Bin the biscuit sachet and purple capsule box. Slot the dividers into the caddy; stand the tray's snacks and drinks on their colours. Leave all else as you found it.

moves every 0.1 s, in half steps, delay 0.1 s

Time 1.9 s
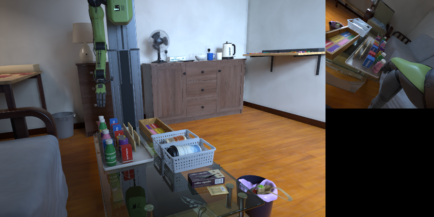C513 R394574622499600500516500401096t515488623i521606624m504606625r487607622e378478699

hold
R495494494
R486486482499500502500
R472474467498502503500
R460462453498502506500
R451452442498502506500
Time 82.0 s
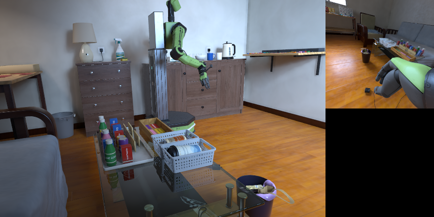C513 R593567714535592483461497408014t515532625i523561625m506561625r490541566e528495715

R500500500 B486499512
R500500500 B492499506
hold
hold
hold
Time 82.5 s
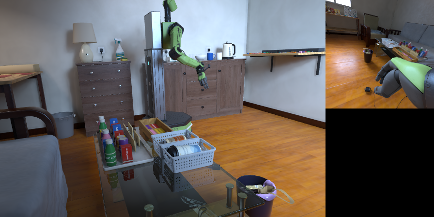C513 R591567715535592483463497407014t515532625i523561625m506561625r490541566e526494713

R500500500
hold
hold
hold
hold
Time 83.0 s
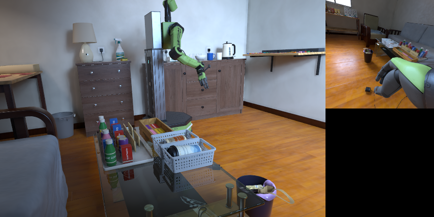C513 R591567715535592484464497407014t515532625i523561625m506561625r490541566e526494714

hold
B500500500
B497500502
B492500505
B485500508
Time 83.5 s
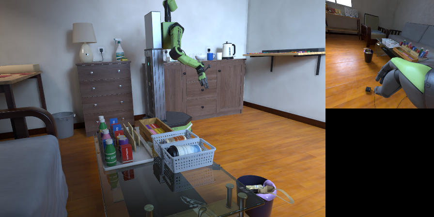C513 R592567716535592484465497406014t515532625i523561625m506561625r490541566e526494713

B479500509
B473500511
B468500514
B463500518
B458500522
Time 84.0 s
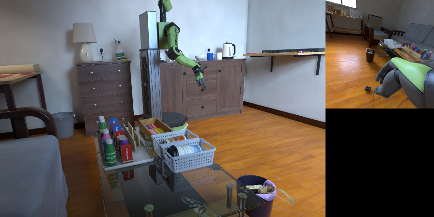C513 R584567716536592487472497404014t515532625i523561625m506561625r490541566e519494709

B453500526
R500500500 B448500530
B444499534
B441499538
B438499540
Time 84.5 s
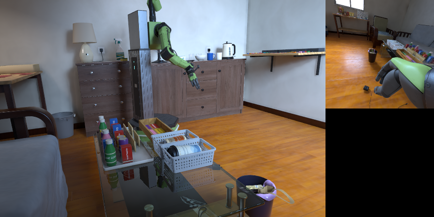C513 R569567715538592491484497401014t515532625i523561625m506561625r490541566e506495700

B435498542
B432498546
R500498500 B430498546
B428498547
B428497549
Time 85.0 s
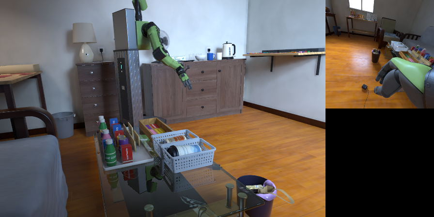C513 R551567712539592498501497400014t515532625i523561625m506561625r490541566e491495686

B428497550
B428497548
B427497547
B429497547
B431497545
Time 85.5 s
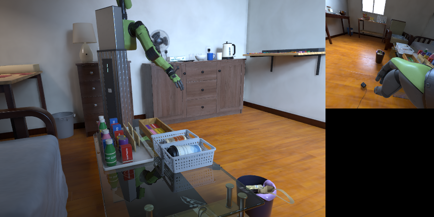C513 R533567705539592505519497402014t515532625i523561625m506561625r490541566e478495669

B433497544
B435497542
B438498540
B442498537
B446498536
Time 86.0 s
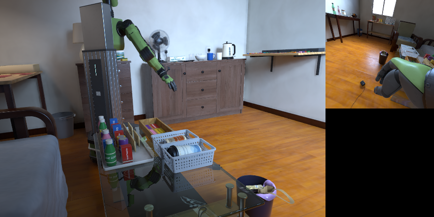C513 R518567697537592511535497406014t515532625i523561625m506561625r490541566e470494652

B450498533
B454498529
B459499526
B465499522
B470499519
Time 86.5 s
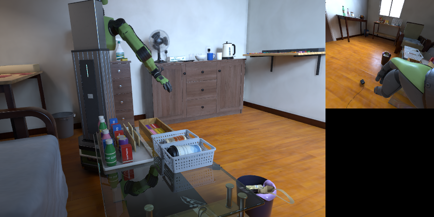C513 R508567689536592515545497411014t515532625i523561625m506561625r490541566e466494640

B476499516
R498502499 B481499511
B487499508
R500500500 B494499504
B499499501
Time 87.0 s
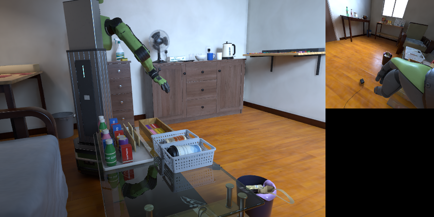C513 R505567686535592517548497412014t515532625i523561625m506561625r490541566e464494635

B500499496
B500499488
B500499479
B500499472
B500499466
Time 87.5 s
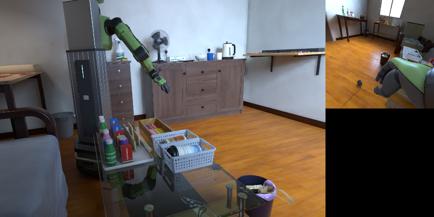C513 R505567678536592514543497410014t515532625i523561625m506561625r490541566e461494630

R498500499 B500499458
B500499452
B500499446
R501500498 B500499441
B499499435
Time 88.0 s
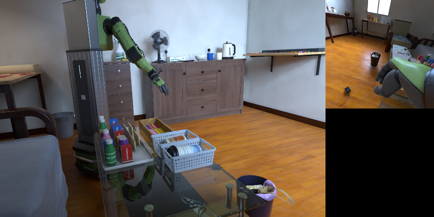C513 R502567656538592508527497404014t515532625i523561625m506561625r490541566e453494618

B499499431
B499499427
B500499424
B500499421
B499499419
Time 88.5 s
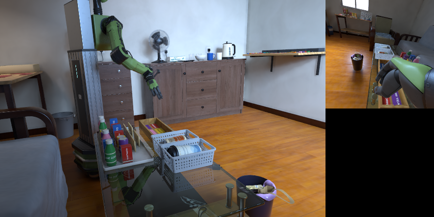C513 R490567622539592498500497400014t515532625i523561625m506561625r490541566e433494599

B499499418
B499499416
B499499416
B499499417
B499499419
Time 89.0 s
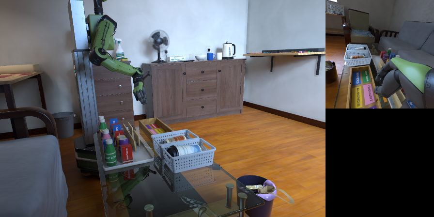C513 R463567585536592484466497406014t515532625i523561625m506561625r490541566e398494582

B499499421
B498499423
B498499426
B499499429
B499498433
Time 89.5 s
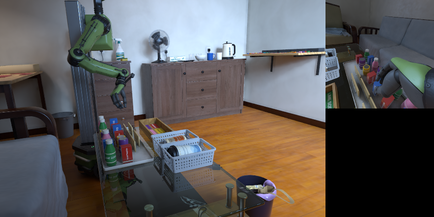C513 R434567565530592476443497418014t515532625i523561625m506561625r490541566e374494579

B499498439
B499498445
B499498451
B499498457
B500498462
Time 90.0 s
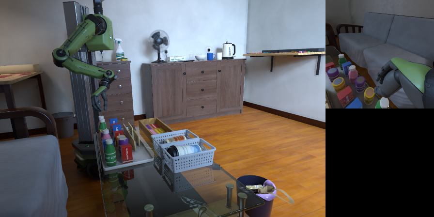C513 R406567555524592469425497433014t515532625i523561625m506561625r490541566e347494583

B500498469
R502500501 B500498477
B499498484
R502498501 B499498491
hold
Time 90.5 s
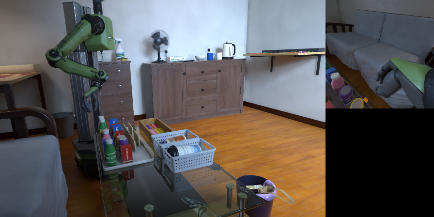C513 R395567552521592468420497440014t515532625i523561625m506561625r490541566e339494585

hold
hold
B501500500
B509500505
B523500514
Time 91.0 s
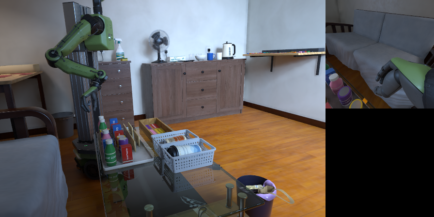C513 R395567552521592467420497440014t515532625i523561625m506561625r490541566e340494585

B537501529
B541502538
B535502533
R499498502 B520502522
hold
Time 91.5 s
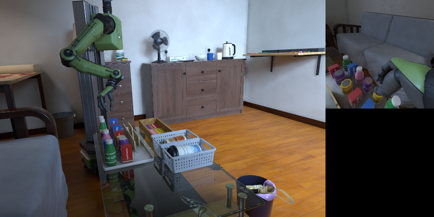C513 R424567551523592469425497434014t515532625i523561625m506561625r490541566e364495580

R494498501
hold
hold
hold
hold
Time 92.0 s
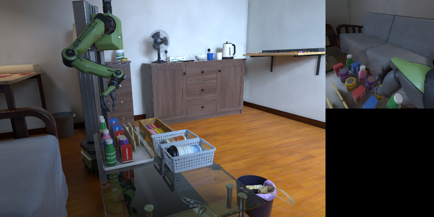C513 R424567551524592469425497434014t515532625i523561625m506561625r490541566e365494580

hold
hold
hold
R508508499502504501500 B500500500
R519520494502508504500
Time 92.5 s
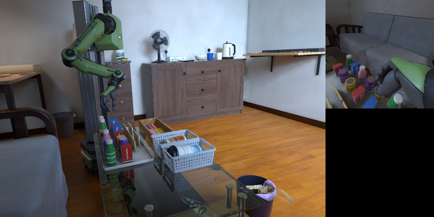C513 R423567551524592469425497434014t515532625i523561625m506561625r490541566e365494580

R533534489504516508500
R545544486509522511500
R555552488512524514500
R560556489515526513500
R558556492517526515500
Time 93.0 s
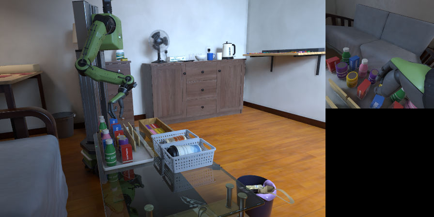C513 R436581548508597475413494451014t515532625i523561625m506561625r490541566e387512589

R552554496519524514500
R542554501519522511500
R530552502516518509500
R516546502512510504500
R506540502506504499500
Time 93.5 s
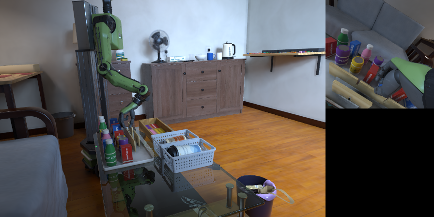C513 R446595548495599491406492465014t515532625i523561625m506561625r490541566e415516594

R500532500502502497500
R499526502501500496500
R499514502
hold
R498500499
